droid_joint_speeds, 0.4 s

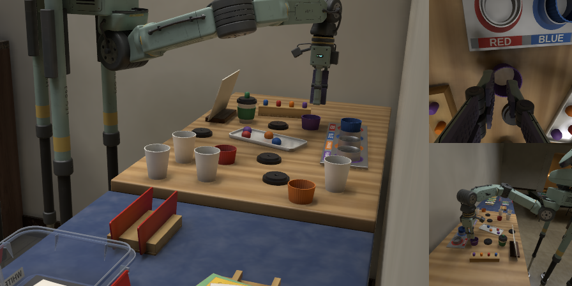R joints 21 108 -92 88 105 -95 66, 735 193 86, 0 -13 -99, 0 -99 13, 15. Torso joints 599. Base. Camera 917 -1405 445, -28 91 -30, 95 30 3

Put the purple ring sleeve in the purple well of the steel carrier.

[-0.01, -0.04, -0.06, 0.12, -0.03, 0.09, 0.11, 0.88, 0.000, 0.000, 0.000, 0.000]
